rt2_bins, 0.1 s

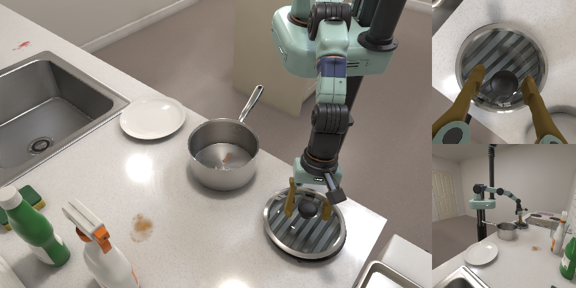R 152 442 67, 4 21 -98, 98 -21 0, 62. Camera 378 806 666, -6 -69 -72, -100 9 -1

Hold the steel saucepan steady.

0 128 127 139 128 128 128 98
